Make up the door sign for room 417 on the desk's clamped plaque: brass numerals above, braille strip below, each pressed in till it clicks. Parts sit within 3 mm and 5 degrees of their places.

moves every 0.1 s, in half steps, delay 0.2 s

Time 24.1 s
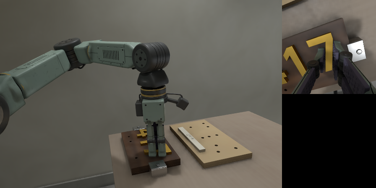C515 R505569368500600500488500401012e437504427

R500496500500500500514
hold
hold
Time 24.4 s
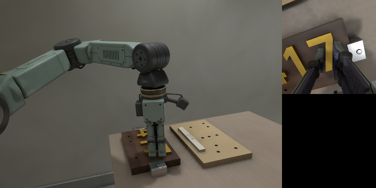C515 R505569368501600500488500401013e437504427

hold
hold
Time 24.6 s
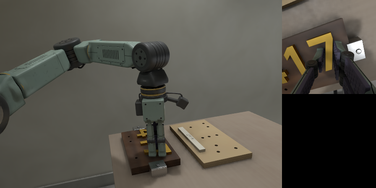C515 R505569368501600500488500401024e437504427

hold
R500492500
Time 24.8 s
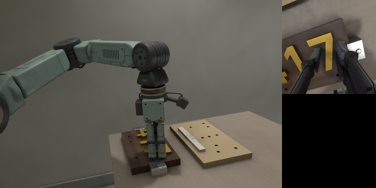C515 R505569368501600500488500401027e437504427

R500476500
R508464506500510500500
R524464518500526500500
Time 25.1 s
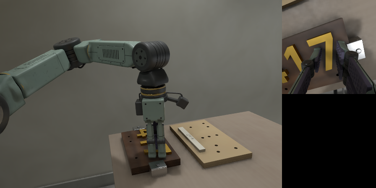C515 R505568368500600500488500401027e436503427

R537472531500542500500
R545480537500560500500
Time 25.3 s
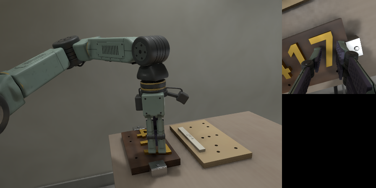C515 R506563369501600500482500402027e437502427

R546488538500570500500
R549494538500574500500
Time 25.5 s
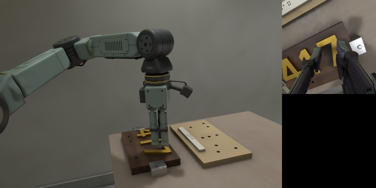C515 R510561373500600500466500406027e438504427

R546498538500572500500
R546502538501574498500
